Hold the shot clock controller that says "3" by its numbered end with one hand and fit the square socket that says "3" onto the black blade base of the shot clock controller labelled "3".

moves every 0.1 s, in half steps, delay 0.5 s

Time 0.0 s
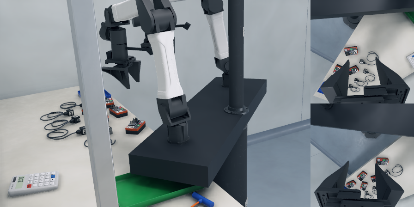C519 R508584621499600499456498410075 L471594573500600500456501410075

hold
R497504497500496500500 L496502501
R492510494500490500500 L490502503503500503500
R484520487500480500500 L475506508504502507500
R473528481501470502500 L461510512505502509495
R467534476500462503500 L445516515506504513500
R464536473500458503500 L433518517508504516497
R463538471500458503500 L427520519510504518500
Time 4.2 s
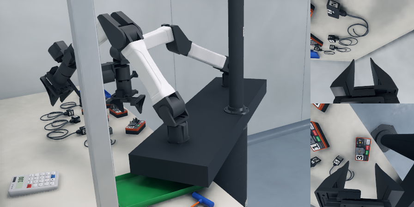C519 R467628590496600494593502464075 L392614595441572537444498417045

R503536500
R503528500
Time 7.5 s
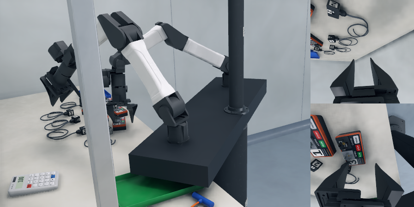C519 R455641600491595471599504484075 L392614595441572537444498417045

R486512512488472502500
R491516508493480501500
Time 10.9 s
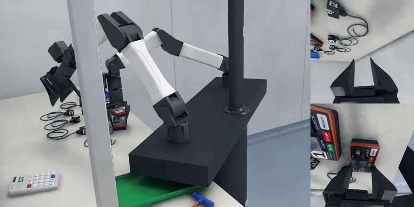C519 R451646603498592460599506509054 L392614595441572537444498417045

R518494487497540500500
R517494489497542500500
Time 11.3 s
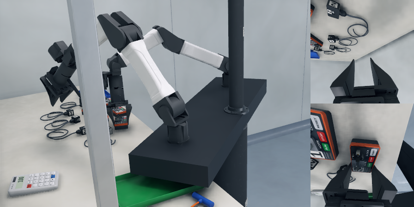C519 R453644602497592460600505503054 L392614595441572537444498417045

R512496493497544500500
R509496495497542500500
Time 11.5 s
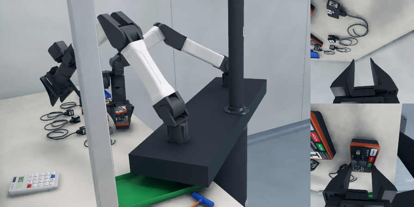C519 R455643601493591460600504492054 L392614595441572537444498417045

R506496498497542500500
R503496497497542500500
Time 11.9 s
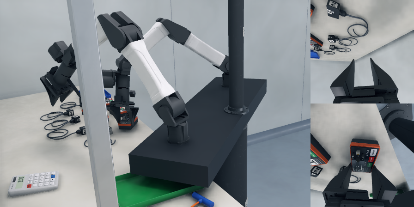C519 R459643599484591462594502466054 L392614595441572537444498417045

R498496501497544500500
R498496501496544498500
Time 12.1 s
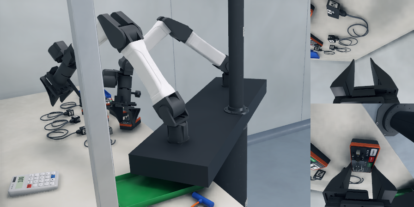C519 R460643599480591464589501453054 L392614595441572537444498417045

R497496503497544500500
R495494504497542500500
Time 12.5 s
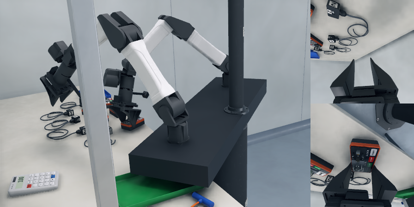C519 R461644598472591469573499432054 L392614595441572537444498417045

R494494508497542500500
R492494509497544500500
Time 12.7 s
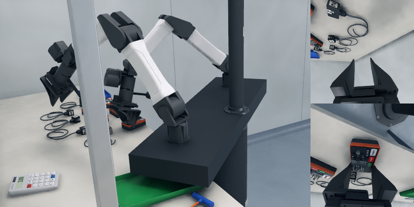C519 R461644599469591472563498422054 L392614595441572537444498417045

R492496506497544500500
R492496506497544500500
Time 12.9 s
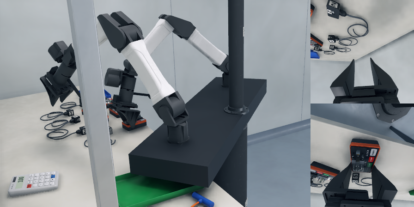C519 R461644599466591476552497415054 L392614595441572537444498417045

R492496509497542500500
R495496509499542498500
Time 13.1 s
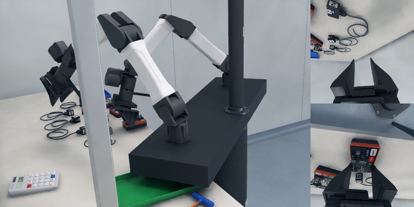C519 R461644600464591480540496408054 L392614595441572537444498417045

R499498508497544497500
R499500511497544497500
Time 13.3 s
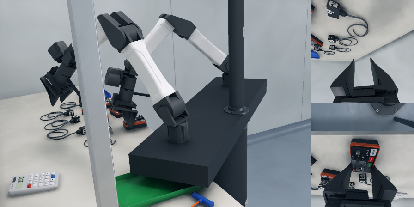C519 R461644601463591485527495404054 L392614595441572537444498417045

R502502512497544497500
R500500513499544498500
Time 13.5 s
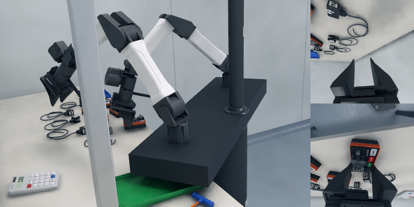C519 R460643602461592489513494401054 L392614595441572537444498417045

R502500512499544498500
R502502512499544498500
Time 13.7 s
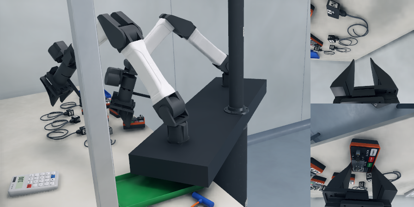C519 R460643602460592494500493400054 L392614595441572537444498417045

R503502510497544497500
R502502509497544497500 L498500504
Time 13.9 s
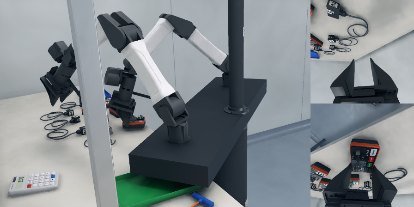C519 R460643603461592498486492401054 L392614595441572537444498417045

R502502509497544497500 L501502510501502502500
R503500510499544498500 L505510527503506503500
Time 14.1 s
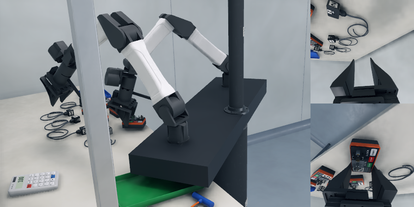C519 R460643604462592503473492404054 L392614595441572537444498417045

R505500512500544497500 L511518548503510503500
R506502510500544497500 L522530570501514504500
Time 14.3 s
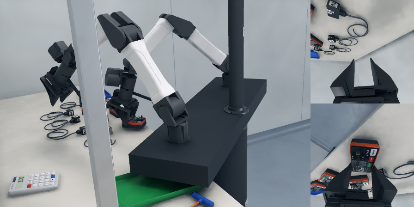C519 R460643605463593508460491409054 L392614595441572537444498417045

R505502509499544498500 L528538583501518504500
R505504509499542498500 L529544591502518506500
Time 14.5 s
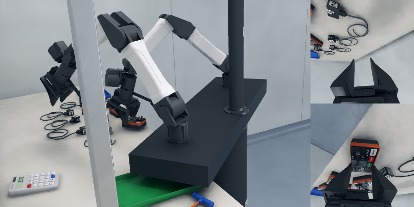C519 R461643606465593512447491415054 L392614595442572537444498417045

R506508508499536498500 L529544593504518505500
R504512505499528498500 L530544595504518505500
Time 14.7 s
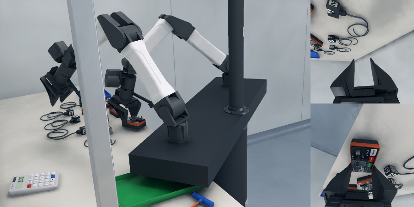C519 R461643606468593515436491423054 L392615596441571538443498418045

R501514504499518498500 L529542591502518506500
R498512504500510500500 L525536573501516504500
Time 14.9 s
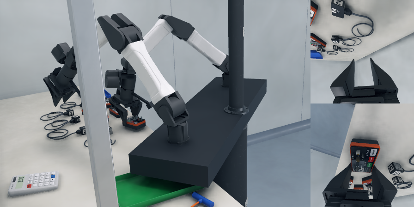C519 R462644607472594520426492433054 L394617602442571541440498420045

R500510503 L518526556503512503500
L510514534
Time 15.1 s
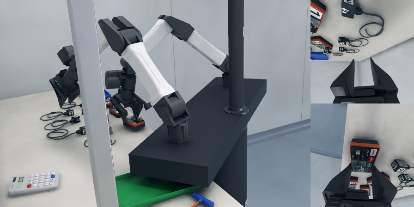C519 R462644608475594522418491444054 L397621610444570545435497424045

hold
hold
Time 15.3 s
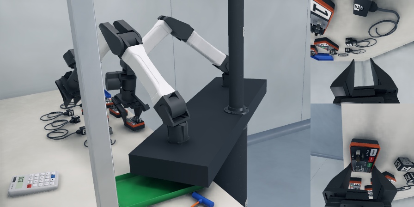C519 R463645608478594524413492452054 L400625619446569549431497427045

hold
hold
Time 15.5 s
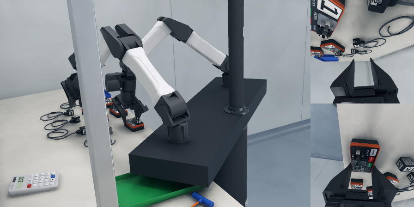C519 R463646608479595525411492455054 L402629626448568551428496431045

hold
R498504501502502499521
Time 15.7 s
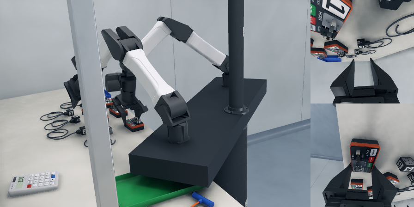C519 R463646608479595525411492455054 L404631629449567553426497433045

hold
R500502503
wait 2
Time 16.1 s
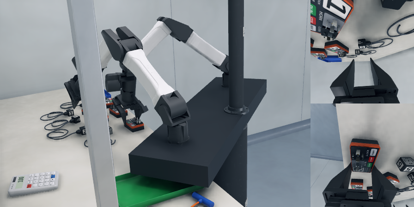C519 R463646608479595525411492455054 L404631630449567553426497433045

hold
R501500502500500500500
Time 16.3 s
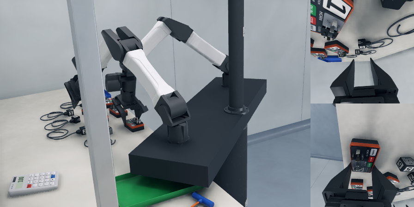C519 R463646608479595525411492455065 L404631630449567553426497433045

R501498502496500498500
R500498500488500495500
R500496500478498490500 L495504504
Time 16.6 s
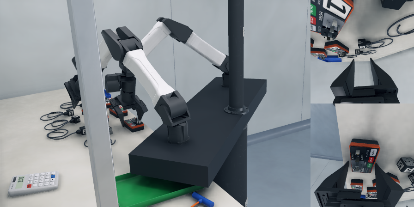C519 R463646608479595525411492455075 L404631630449567553426497433045

R499496498470496486500 L494512505
R502498499465496483500 L491524508
R503498497463496481500 L485534510
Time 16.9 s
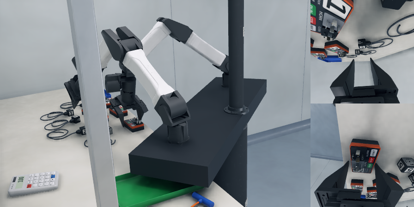C519 R463647609480595525411492455075 L404631630449567553426497433045

R504496499465496480500 L486540512
R504496499465496480500 L486540512
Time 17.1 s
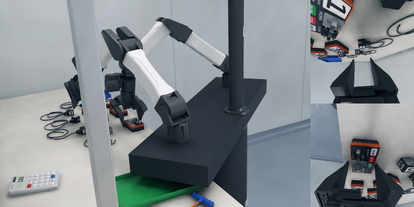C519 R463646609481596520411492456075 L404631630449567553426497433045

R504496499465496480500 L489536509
R506496498465496480500 L491530508
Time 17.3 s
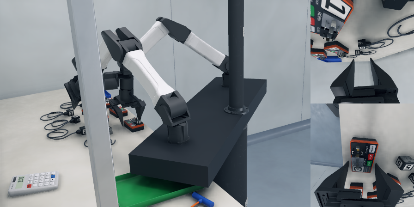C519 R462646609485598510411491455075 L403632630449567553426497433045

R503496497472496485500 L494522508
R503498497480496488500 L495516507
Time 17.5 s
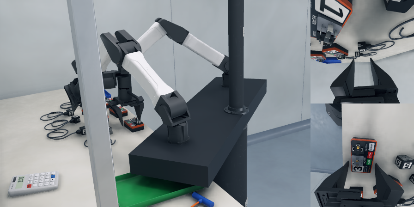C519 R462645608491600498411491456075 L402636631449567553426497433045

R503500500489498493500
R504500499
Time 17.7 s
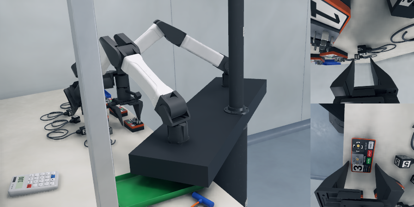C519 R463645608497599487411491456075 L401639632449567553426497433045

hold
hold
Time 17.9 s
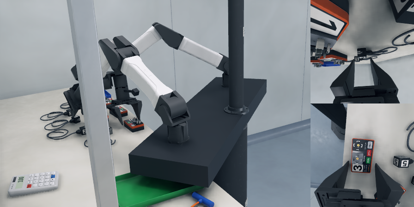C519 R463645608502597477411492456075 L401642632448567553426497433045

R504504499499498498500 L497506503500502503500
R506506501497498497500 L495510504
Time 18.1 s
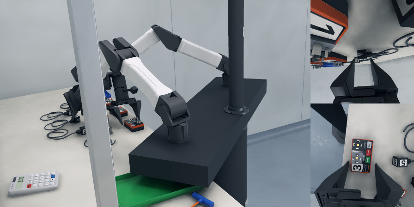C519 R463644608505596471411492455075 L400643632448567553426497433045

R507508499 L494512505
R507508496497498497500 L495512507501502502500
L495510504
